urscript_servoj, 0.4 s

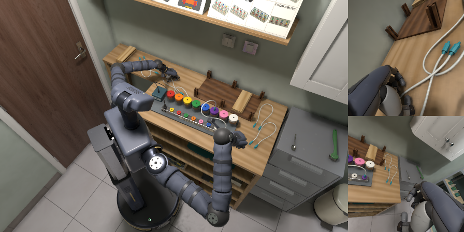R joints 103 74 -56 121 90 -102 45, 419 -323 1227, 0 0 -100, 100 0 0, 15, tips 17 26 107, 17 68 108, 6 44 74, -10 40 66, -22 39 60. L joints 62 76 -79 79 100 -37 -22, 553 500 862, 0 0 -100, -96 28 0, 14, tips 17 -27 106, 17 -67 108, 6 -44 74, -10 -40 67, -22 -39 60. Torso joints 696. Base. Camera -63 -646 2204, 27 51 -81, 86 -50 -3
servoj([1.7909, 1.2965, -0.9745, 2.1122, 1.5686, -1.7818, 0.7815]) # right
rq_move(215) # right
set_thumb([0.017, 0.026, 0.107]) # right
set_index([0.017, 0.068, 0.108]) # right
set_middle([0.006, 0.044, 0.074]) # right
set_ring([-0.010, 0.040, 0.066]) # right
set_little([-0.022, 0.039, 0.060]) # right
servoj([1.0761, 1.3194, -1.3815, 1.3750, 1.7462, -0.6394, -0.3777]) # left
rq_move(218) # left
set_thumb([0.017, -0.027, 0.106]) # left
set_index([0.017, -0.067, 0.108]) # left
set_middle([0.006, -0.044, 0.074]) # left
set_ring([-0.010, -0.040, 0.067]) # left
set_little([-0.022, -0.039, 0.060]) # left
set_torso([0.696])
set_base([0.000, 0.000, 0.0000])

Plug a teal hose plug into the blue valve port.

set_thumb([0.017, 0.026, 0.106]) # right
set_little([-0.021, 0.039, 0.059]) # right
servoj([1.0641, 1.3099, -1.3822, 1.3622, 1.7503, -0.6274, -0.3867]) # left
rq_move(232) # left
set_thumb([0.017, -0.032, 0.106]) # left
set_index([0.017, -0.062, 0.107]) # left
set_little([-0.021, -0.039, 0.060]) # left
set_base([0.000, 0.000, 0.0002])
